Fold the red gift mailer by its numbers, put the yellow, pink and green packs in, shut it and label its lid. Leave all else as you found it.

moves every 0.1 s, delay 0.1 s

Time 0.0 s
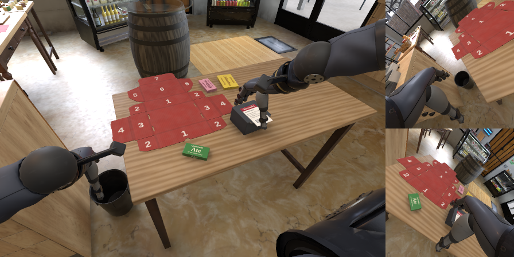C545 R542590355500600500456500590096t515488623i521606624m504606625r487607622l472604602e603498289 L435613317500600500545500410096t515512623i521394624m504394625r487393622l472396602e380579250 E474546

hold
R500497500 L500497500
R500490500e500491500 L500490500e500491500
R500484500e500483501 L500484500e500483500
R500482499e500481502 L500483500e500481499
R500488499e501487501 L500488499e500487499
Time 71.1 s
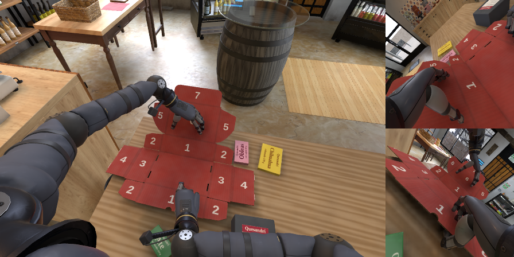C549 R491669310499596529497471596031t516515607i516578607m506544574r490540566l479540559e573618262 L494650376502600500402502521096t515512623i521394624m504394625r487393622l472396602e421589324 E520550

L490484476
L484490469e465491486
L477500463
L473507460
L473515459
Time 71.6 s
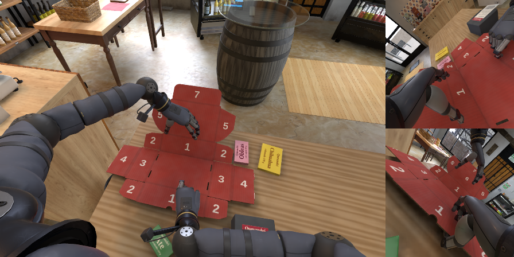C549 R491669310499596529497471596031t516515607i516578607m506544574r490540566l479540559e573618263 L485645361502600500402502521096t515512623i521394624m504394625r487393622l472396602e402585315 E520550

L477521463
L485532472
L493540482
L499536490
L500527496
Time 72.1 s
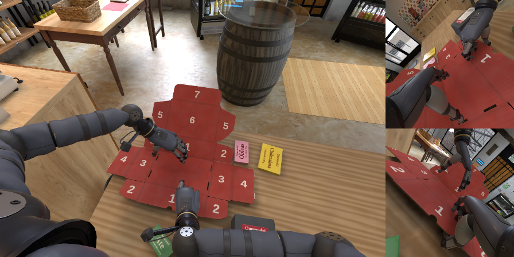C549 R491669310499596529497471596031t516515607i516578607m506544574r490540566l479540559e573618263 L477661346502600500402502521096t515512623i521394624m504394625r487393622l472396602e395588307 E520550

L500521499
L500519500
L500518500e505505501
L499519500500499501500
L499518500
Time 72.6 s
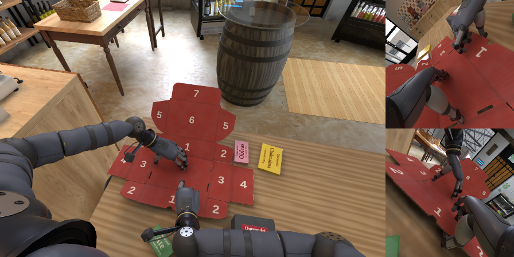C549 R492669310499596529497471596032t516514608i516578607m506544574r490540566l479540559e573618263 L477670346503600500402503521096t516514622i521394624m505394624r487393622l472396602e398592308 E520550

L498516500t499497501m498499502
Rt499502498 Lt499496501
Lt499495501m497498502
R500498503500500500500 Lt499494502m496498502
R502492507503500500500 Lm496497502
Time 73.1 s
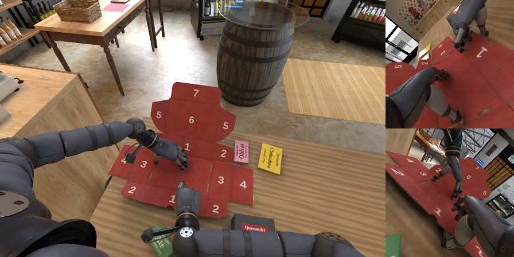C549 R491669311499595530497470595031t516515608i516578607m506544574r490540566l479540559e573618264 L477670346504600501402503520096t516515622i521394624m506395624r487393622l472396602e398592308 E520550

R504486513506500500500 Lt499493502
R509481516510501501500t500501498 Lt498493502m496497502
R513478518512503501500 Lt498493502m496497502
R516481521510504500500e508494505 Lt498493502
R518485524508505500500e508492507 Lt498493502m498498502
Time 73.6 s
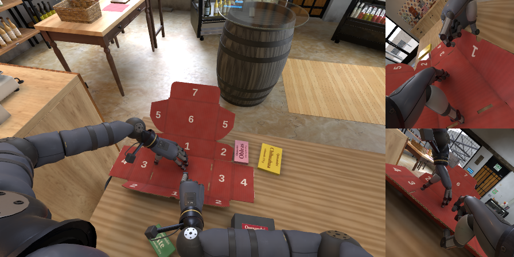C549 R496659318499588547500453588031t517515607i516578607m506544574r490540566l479540559e576616265 L477670347504600501402503520096t516513623i521394624m503393625r487393622l472396602e398592308 E520550

R519492527504505499500e508493506
R520499529501505499500t498501498e506493506
R518505530499504500500t497501498
R514511528497503500500t497501499 Lm500499501
R510515525496502500500t497500499 Lt498494501
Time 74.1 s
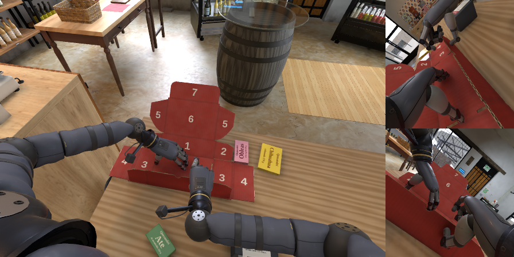C549 R504658331503587549507451587029t516517606i516578607m506544574r490540566l479540559e579613268 L477670347504600501402504520096t516512623i521394624m502393626r487393622l472396602e398592308 E520550

R508515522496501500500
R506511514497500500500t498499499 Lt497494501m501499501
hold
R503505505t499498500 Lm501500501
hold
Lt497493501
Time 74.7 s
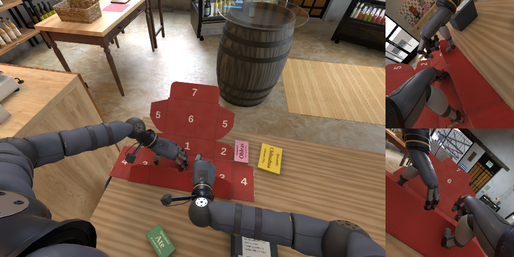C549 R506660336503589546507454588030t515516607i516578607m506544574r490540566l479540559e579613269 L477670347503600501402503519096t516513623i521394624m503393625r487393622l472396602e398592309 E520550

R502504502
R499496486502500499500e502502497 Lt497494501m501500501
R494488468504500499500e503506492 Lt496495500
R491490456503500499500e499510487 Lm501502502
R491497453e497512485
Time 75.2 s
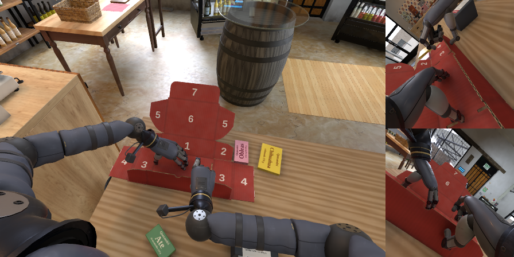C549 R503656323504586550507450586031t514515607i516578607m506544574r490540566l479540559e579615266 L477670347503600501402503519096t517512622i521394624m504392625r487393622l472396602e397592308 E520550

R493498457499497500500t501499500e503509486
R498495464498493500500t501500500e512502490 Lt495494501m501503502
R506493477496488499500
R513493487495484498500t501500500 Lt494494501
R515493492495482499500 Lm501504502
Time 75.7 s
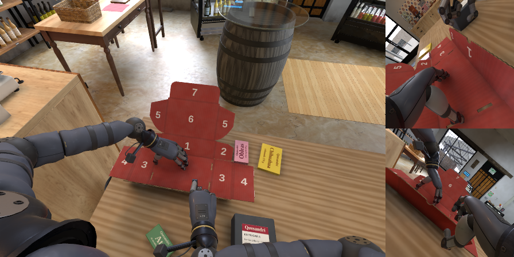C549 R504652305497588547492453588031t515515607i516578607m506544574r490540566l479540559e589613262 L477670347503600501402503519096t516513622i521394624m504392625r487393622l472396602e398592308 E520550

R515492493495482499500e539472503
R515492493495482499500e537469504
R515492494495482499500e536467501
R518493494494482499500e536464497 Lt494493501
R522494495494483499500e536460495 Lt493493501
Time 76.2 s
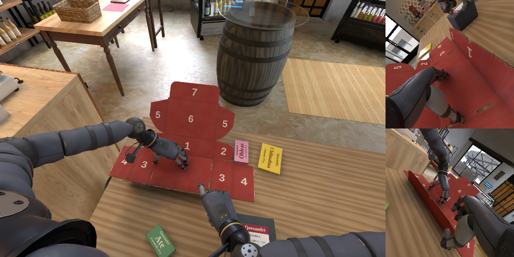C549 R512648300485592536461461583031t516515607i516578607m506544574r490540566l479540559e609596262 L477670347503600501402503519096t516513622i521394624m504393625r487393622l472396602e398592308 E520550

R529497496495483498500e537456490 Lm500504502
R535500497495482497500
R539501498495482496500
R539501499495483496500 Lt493493501m501505502
R538501499495483497500
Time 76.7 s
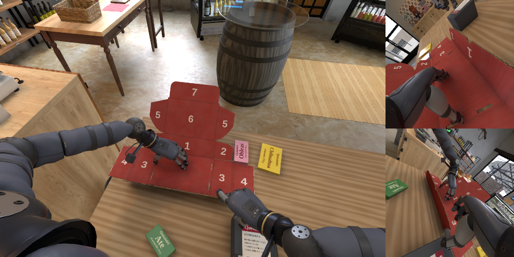C549 R530647296481596523434471569031t516515607i516578607m506544574r490540566l479540559e626572254 L477670347503600501402503519096t516513622i521394624m504393625r487393622l472396602e397592308 E520550

R535501499495484497500 Lt493493501
R522501500496490498500
R507501502498496499500
hold
hold
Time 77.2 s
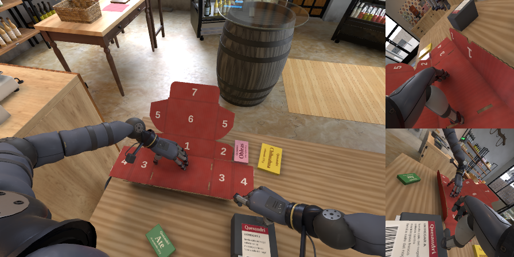C549 R540647294481597515423475559031t516515607i516578607m506544574r490540566l479540559e630561250 L477670347503600501402503519096t515514622i521394624m504393625r487393622l472396602e397592308 E520550

hold
Lt492493500
R500501504
R500502505
R500502505 Lt492493501
Lm502506502
Lm502506503
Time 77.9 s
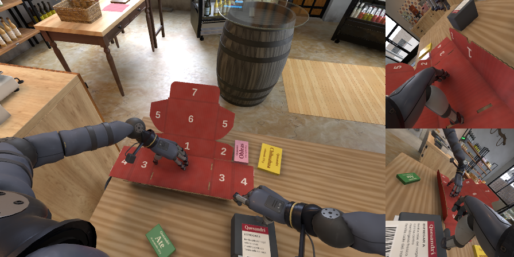C549 R540647295481597515423476559031t516515607i516578607m506544574r490540566l479540559e630561251 L477670347503600501402503518096t515514622i521394624m504393625r487393622l472396602e397592308 E520550

R499501503 Lm502506503
hold
Rt504502501i500503502m500500501
Rt527516504i500519506m499499515r500499505l500500501
Rt547536497i504543503m498529545r498509535l499500516
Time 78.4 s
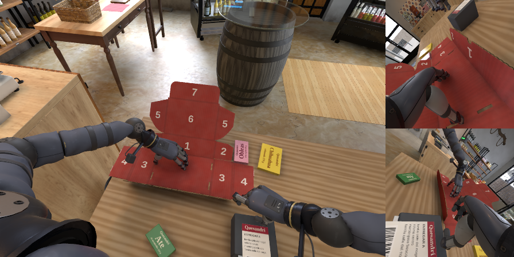C549 R540647295481597515423476559030t524519609i516584611m506543578r490540567l479539559e630561251 L477670347504600501402503518096t515514622i521394624m504393625r487393622l472396602e397592308 E520550

Rt548555483i506551494m498582544r494552553l493521540
Rt526563469i508542485m499602514r492596530l483564537
Rt497556467i508523486m500577486r494589501l481578512 Lm502506502
Rt488534478m501532482r499551482l487558490 Lt493494500
Rt491513491i503502498m500506495r501513491l497522487 Lt494494500
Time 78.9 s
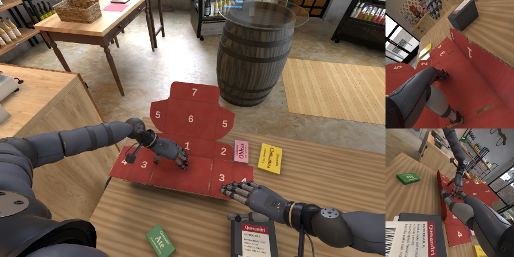C549 R540647295481597515423476559031t565598576i526642599m504647609r482636606l460614594e630561251 L477670347504600501402503518096t515513622i521394624m504393625r487393622l472396602e397592308 E520550

Rt497497505i502492508m500475514r501493505l500503497
Rt492489514i502482516m500420512r503447517l503478511 Lt494493501
Rt482483518i502476518m501397472r506407490l512436505 Lt495493501
Rt475483514i502481512m501424444r506414450l517423474 Lt496493501
Rt479491505i501489506r504455439l512447453
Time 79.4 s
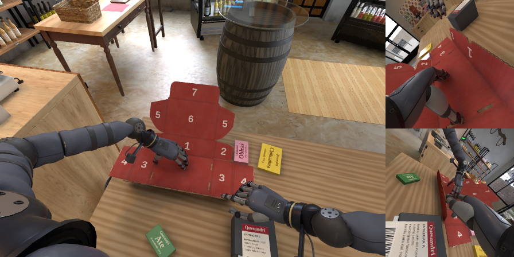C549 R540647295481597515423476559000t545584593i529619617m505542590r489545597l471554596e630561251 L477670347503600501402503519096t516513622i521394624m504393625r487393622l472396602e397592308 E520550

Rt488494503i500491504m500497478l507483460
Rt496498500m500500493l503500482 Lm501507502
Rt499497501m500501494l501501495
hold
hold
